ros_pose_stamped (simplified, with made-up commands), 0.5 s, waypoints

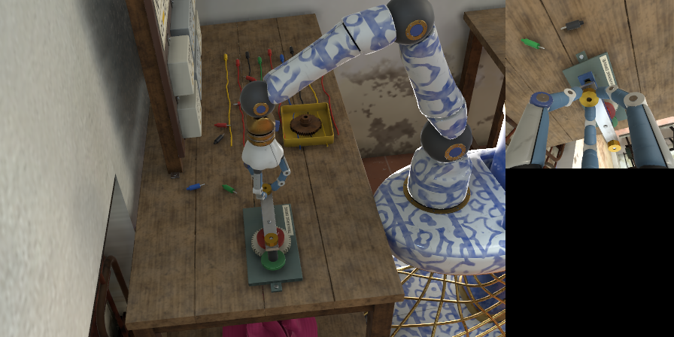R 482 -14 114, 1 -1 -100, -52 86 -1, 25, tips 0 -21 146, 18 9 145, -17 11 146. Base. Camera 605 931 1037, -8 -74 -67, -98 18 -8
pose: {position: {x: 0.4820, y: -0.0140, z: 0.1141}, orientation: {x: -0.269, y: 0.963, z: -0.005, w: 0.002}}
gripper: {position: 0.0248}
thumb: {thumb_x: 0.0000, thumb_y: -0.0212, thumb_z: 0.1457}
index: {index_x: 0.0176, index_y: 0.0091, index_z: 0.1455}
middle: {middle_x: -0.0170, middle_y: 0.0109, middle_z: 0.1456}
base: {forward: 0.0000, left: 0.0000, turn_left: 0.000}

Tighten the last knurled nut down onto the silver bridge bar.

pose: {position: {x: 0.4827, y: -0.0137, z: 0.1149}, orientation: {x: 0.322, y: 0.947, z: -0.003, w: 0.004}}
gripper: {position: 0.0103}
thumb: {thumb_x: 0.0000, thumb_y: -0.0126, thumb_z: 0.1421}
index: {index_x: 0.0066, index_y: 0.0036, index_z: 0.1405}
middle: {middle_x: -0.0072, middle_y: 0.0038, middle_z: 0.1405}
base: {forward: -0.0001, left: 0.0000, turn_left: 0.000}
